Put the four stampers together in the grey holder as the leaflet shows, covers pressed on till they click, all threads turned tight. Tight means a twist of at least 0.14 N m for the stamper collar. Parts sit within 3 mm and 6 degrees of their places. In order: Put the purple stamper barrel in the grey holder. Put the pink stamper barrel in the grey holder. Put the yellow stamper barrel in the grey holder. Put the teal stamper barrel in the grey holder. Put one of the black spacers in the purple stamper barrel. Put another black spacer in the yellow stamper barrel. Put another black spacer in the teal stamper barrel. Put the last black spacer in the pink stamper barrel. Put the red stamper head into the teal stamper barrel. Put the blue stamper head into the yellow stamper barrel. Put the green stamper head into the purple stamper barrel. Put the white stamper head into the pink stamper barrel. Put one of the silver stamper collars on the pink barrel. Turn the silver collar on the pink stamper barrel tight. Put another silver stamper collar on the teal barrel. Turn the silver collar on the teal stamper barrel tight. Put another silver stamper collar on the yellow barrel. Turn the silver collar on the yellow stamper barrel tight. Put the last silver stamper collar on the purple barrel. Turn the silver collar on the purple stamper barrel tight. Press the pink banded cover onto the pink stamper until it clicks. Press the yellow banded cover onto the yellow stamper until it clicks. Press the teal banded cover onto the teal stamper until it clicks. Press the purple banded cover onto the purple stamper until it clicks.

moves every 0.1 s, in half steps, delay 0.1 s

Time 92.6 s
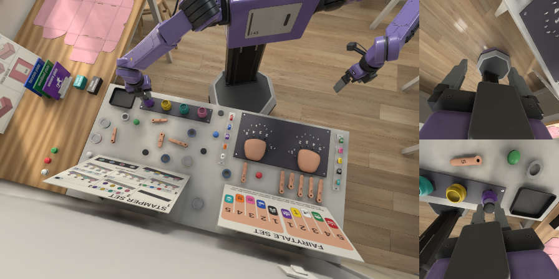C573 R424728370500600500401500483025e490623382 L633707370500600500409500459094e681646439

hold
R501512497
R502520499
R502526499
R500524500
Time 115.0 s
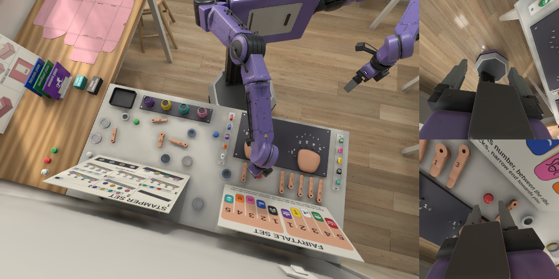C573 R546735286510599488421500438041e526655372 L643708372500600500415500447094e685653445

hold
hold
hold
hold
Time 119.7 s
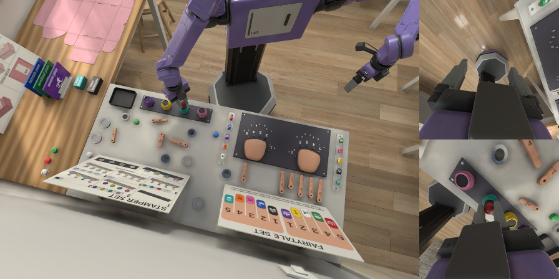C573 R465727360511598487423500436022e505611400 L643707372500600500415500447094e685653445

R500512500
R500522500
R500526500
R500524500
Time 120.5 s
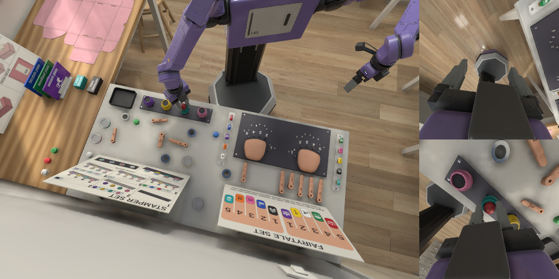C573 R465732360511598487423500436040e502612397 L643707372500600500415500447094e685653445

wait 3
R503486498501494502500
R508472494501488504500
R527466479502480506500
R549472462503474508500
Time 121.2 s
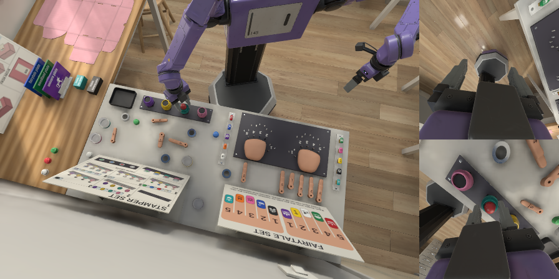C573 R466730360510599487425499434040e506612399 L642707372500600500415500447094e685653445

R571488441506472508500e563518500
R587502428506470508500e565526489
R597512422506470508500e550526485
R601516421506470508500e529520482
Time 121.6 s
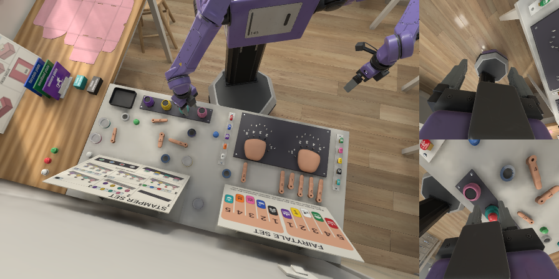C573 R475728352508599491435498424040e513614399 L643708372500600500415500447094e684653445

R601516421506470508500e515518480
R599516422506470508500e506520474
R591524428505470507500e505526468
R578532437506470505500e506532462
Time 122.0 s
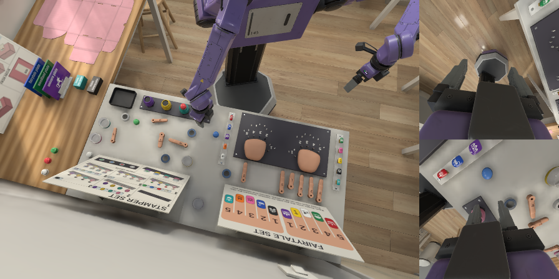C573 R492730338503600496450498413040e518619394 L643707372500600500415500447094e685653445

R553540457506474505500e506532462
R531540474505478504500
R512530489502486503500
R505518497
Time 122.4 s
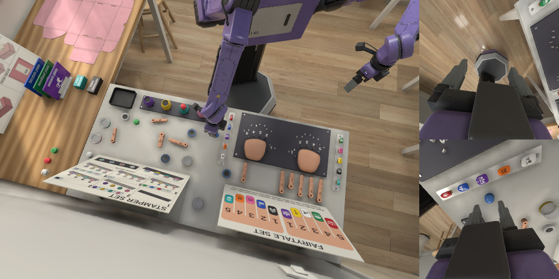C573 R501736331501600500463500407040e519623389 L643707372500600500415500447094e685653445

hold
hold
hold
hold
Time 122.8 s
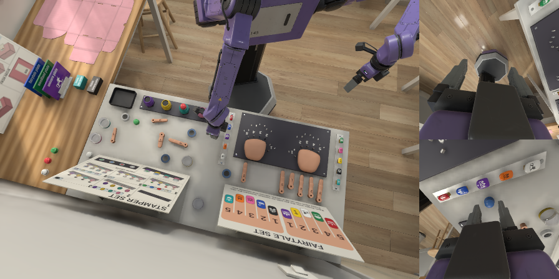C573 R501738331500600500465500406040e519624388 L643707372500600500415500447094e685653445

R498518501
R498534501
R498542501
R499536498
R500522500
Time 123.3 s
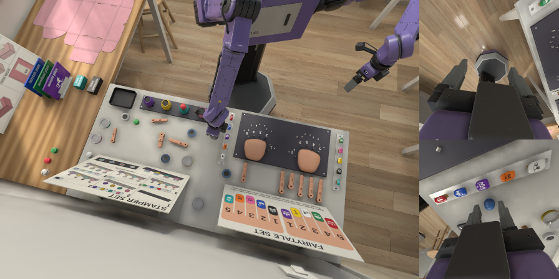C573 R501742331500600500465500406040e519626386 L643707372500600500415500447094e685653445

hold
hold
R500500500500500500460
hold
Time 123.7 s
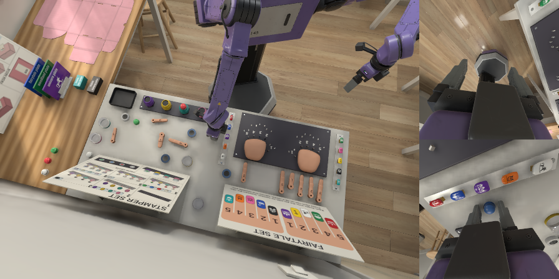C573 R501744331500600500465500406039e519627385 L643707372500600500415500447094e685653445

hold
hold
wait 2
R497482502500508500500
R486464505500518500500
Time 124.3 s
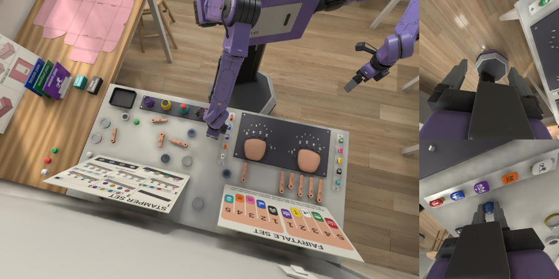C573 R501744331500600500465500406022e519627384 L643707372500600500415500447094e685653445

R461448514500528500500e494472526
R434446524500536500500e481468525
R403454535500540500500e465466519
R381466543500544500500e456472511
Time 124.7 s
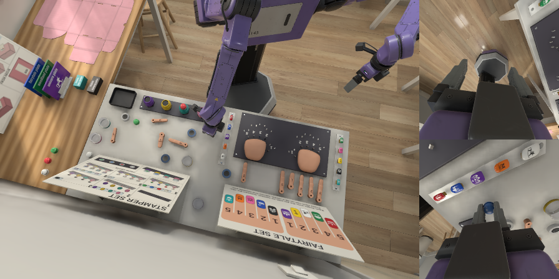C573 R495737333500600500451500413022e517622389 L643708372500600500415500447094e685653445

R368472547502544499500e450476505
R365476551503544501500e458486499
R368476555501544502500e467492498
R372476561501544502500e472494498
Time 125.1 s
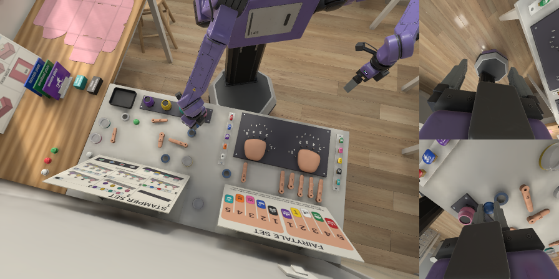C573 R474732341501600500432501427022e510619389 L643707372500600500415500447094e685653445

R381476574501544502500e482496498
R389474586501544502500e481494501
R399476596501544502500e482490505
R410478598500544500500e488496501
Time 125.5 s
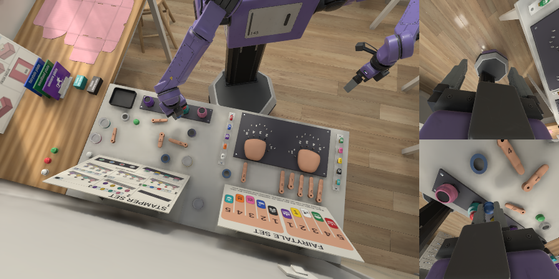C573 R456729352500600500416500446022e506618390 L643707372500600500415500447094e685653445

R432492581500538500500e493504493
R454506556501532502500e495510486
R476510529501520502500e496510488
R489508512
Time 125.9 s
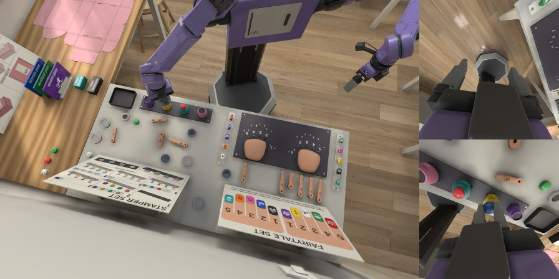C573 R445727364500600500407500464022e504619388 L643707372500600500415500447094e685653445

hold
hold
hold
hold
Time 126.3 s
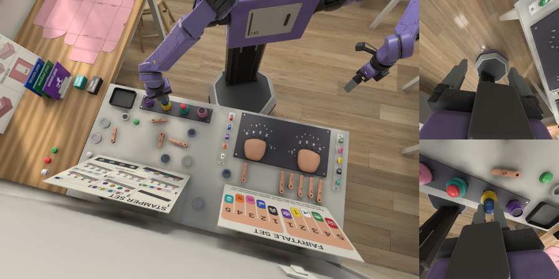C573 R444728365500600500406500467022e504619388 L643707372500600500415500447094e684653445

R500512500
R501522502
R501528502
R500524500
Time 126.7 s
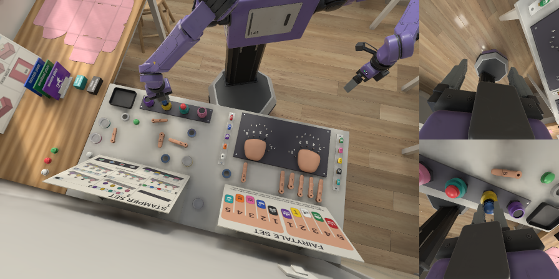C573 R444731365500600500406500467022e503620387 L643707372500600500415500447094e684653445

R500518500
R500510500500500500518
hold
hold
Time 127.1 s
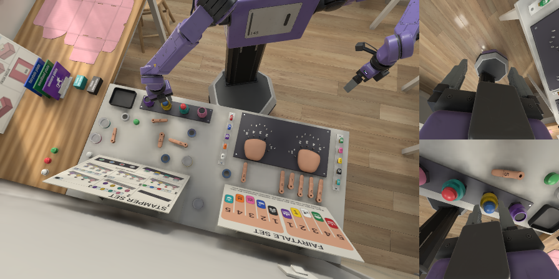C573 R444733365500600500406500467040e502621386 L643707372500600500415500447094e684653445

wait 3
R496486498500498500500
R489472495500494500500
R469468483500490500500
R446478471500488500500e475514481
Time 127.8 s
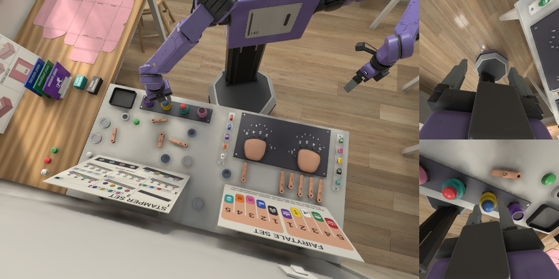C573 R443730365500600500407500464040e502620386 L643707372500600500415500447094e684653445

R417496457500486500500e450532459
R399512448500486500500e438554441
R388522443500486500500e425564440
R386526440498486501500e425576440
